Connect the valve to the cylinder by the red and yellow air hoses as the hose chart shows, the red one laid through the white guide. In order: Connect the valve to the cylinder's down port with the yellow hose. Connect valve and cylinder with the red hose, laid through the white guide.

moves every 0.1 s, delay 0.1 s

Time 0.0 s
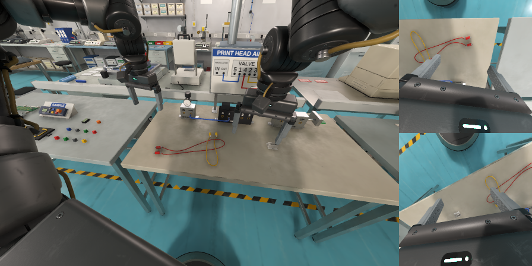C541 R540567322500600500407500538110e565475260 L447568367500600500407500538110e406492320

hold
B503500506
B512500520
L499500500 B523501539
B531501554
R498502505 B535502561
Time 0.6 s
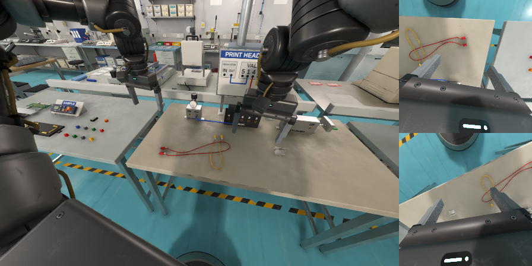C541 R539566322500600500407500538110e565475261 L447568367500600500407500538110e406492320

B534502559
L499499499 B529501551
B519501533
L501497496 B509500515
R502499496 L503498497
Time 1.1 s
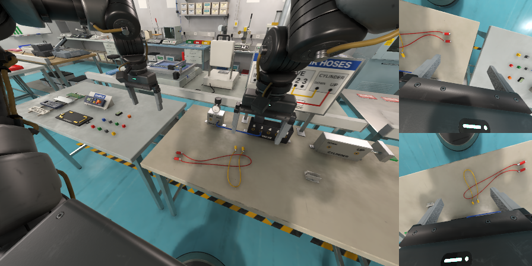C541 R539567322500600500407500538110e565475259 L447569367500600500407500538110e406492319

R502499497
hold
hold
hold
hold
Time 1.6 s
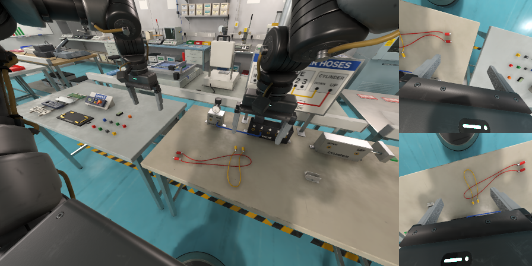C541 R540567322500600500407500538110e565475260 L447568367500600500407500538110e406492320

hold
R501500499500501500460 L500501499501501500460
R502502500500507500460 L495511500505503498460
R504505502501515500460 L489524500511506495460
R508508503501527499460e515507508 L480541500518511490460
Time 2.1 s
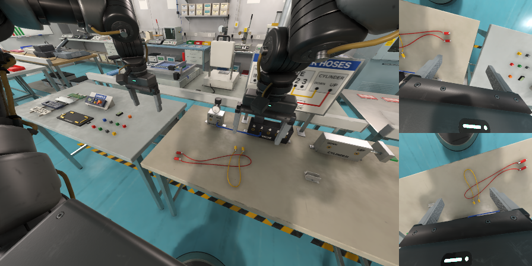C541 R540568322500600500411500545093e566475261 L445572367502600506409500541089e399495319

R510510503502536499460e519510512 L475552498524515487460
R513512503501541498460 L474556497525516484460
R513513504501541498468 L478552497524516484472
R513512504501538498500 L481546497521514485500
R511510503501534499500 L485540497517512486500
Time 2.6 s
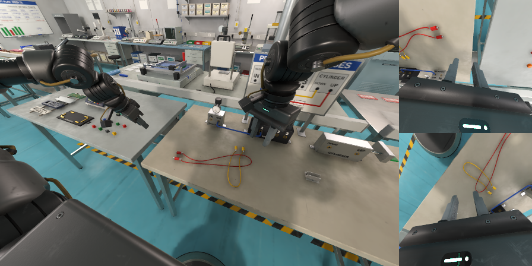C541 R546573324503600501453500588032e574480266 L435596366530588538422500562032e364532307

R510509502501530499500 L488535497514510487500
R510509501501528499500 L490533497513509488500e488628464
R511510502500532498500 L503534498512507489500e502607469
R514512503500541498500 L525536499510504491500e510572483
R514513503500541498500 L538528500505501495500e509528502
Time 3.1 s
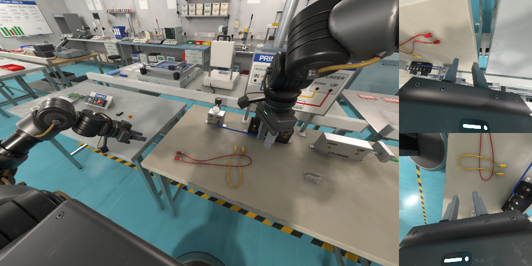C541 R551577325506600500506500600032e578484271 L435612366551570549431500572032e358582292

R512511503500532498500 L538514501501498499500
R509507502500523499500 L531502502498496501500
R505505501500519499500 L525499501497496502500
R505505500500519499500 L523498501497496503500e518493535
R505506501499519499500 L524499502497496503500e528506538
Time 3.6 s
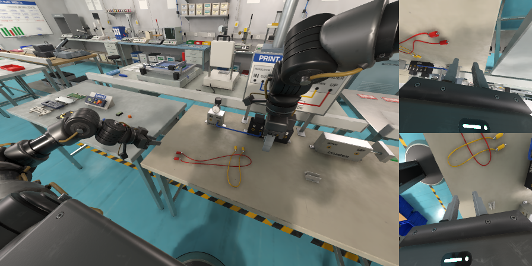C541 R555581326507600497547499588032e580489274 L449616366548572551427500569032e363580305

R507507502499521499500 L528499502496495503500
R508507502499523500500 L533498502496495503500e544512547
R508507501499524499500 L535497503496495504500e542493549
R508508501499524499500 L535497503496495504500e539472547
R508508501499525499500 L535497502496494504500e537459545
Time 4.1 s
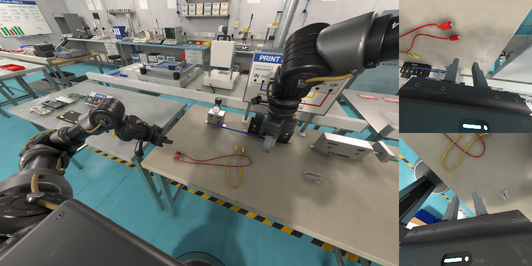C541 R558585327507599492576500565032e582493277 L464615367540577549422500563032e380580326

R508508501499527499500 L536497502495494504500e542455543
R508508501499528499500 L537498502495494504500e547454539
R509509502499530500500 L541498502494494504500e553454536
R511512503499538500500 L552498503493492505500e571450537
R513515503498547500500 L564497503491490506500e590445534
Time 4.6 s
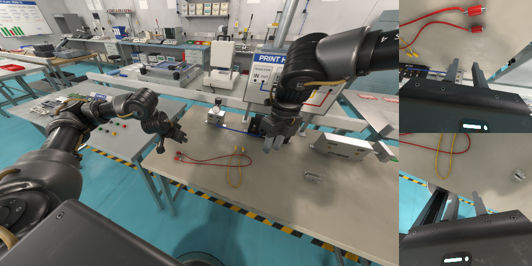C541 R562589328502599488598500521032e589499281 L484614369530583546416501554032e404558345

R515516504498551500500 L571496503490489506500e598443524
R516517504497552500500 L572497503490488506500e597444511
R515515504498552501500 L571496503490488505500e594447499
R513515505498552501500e529521499 L570495503490488505500e593456489
R513516505498552501500e531521496 L569498502489489504500e588477483
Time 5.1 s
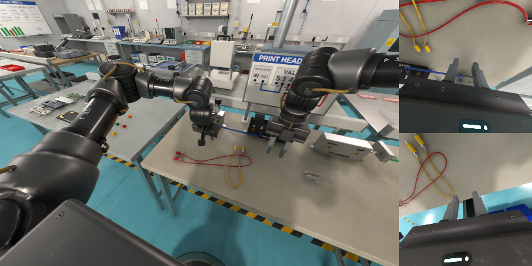C541 R569597330490599487581500441032e601511283 L516613371514592536407500537032e449533350

R513516506498551502500e530523494 L569503502489489504500e585497481
R513515506499548502500 L563513502490490503500e577512479
R512513506499544502500 L554520502491491502500
R509509504500533501500 L540523501493493501500
R505506502500522501500 L527520500495494500500
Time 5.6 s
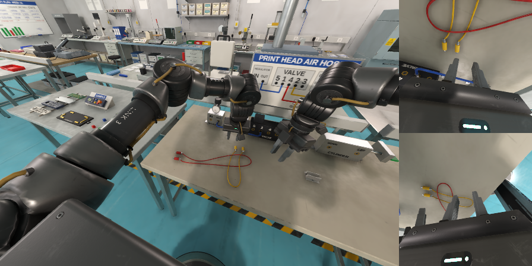C541 R574603333481598496519500402032e613521280 L544619372504598522402500521032e484537340

R501502501500511500500 L514512500
L504505501499499500500
R500499500500501500500 L500500501
hold
hold
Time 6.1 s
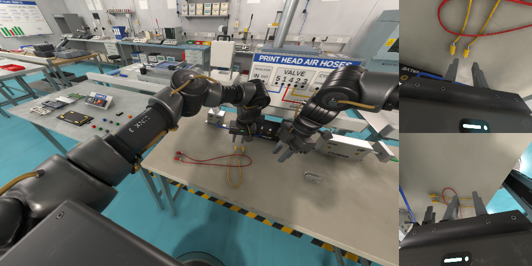C541 R575604333480598498509500400032e616522279 L548622372504598519402500519032e491541337

L500506500
L499516501
L499525501
L499528501
L500526500
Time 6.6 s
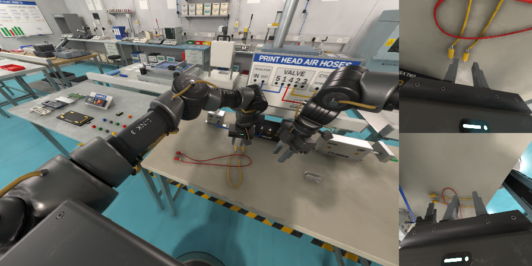C541 R575604333480598498509500400032e616522279 L548628373504598519402500519032e491544338

L500523500500500500468
L500515500
hold
hold
hold
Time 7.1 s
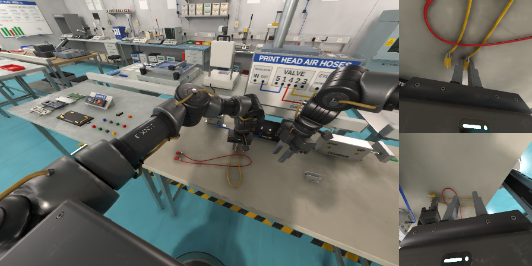C541 R575604333480598498509500400032e616522279 L548636373504598519402500519012e491550338

hold
R497502506500507500500 L499490498
R493503512500515500500 L498479495500501500500
R488505523500527500500 L490467491500504500500e482473508
R484507531500537500500 L479465488500508500500e467470514
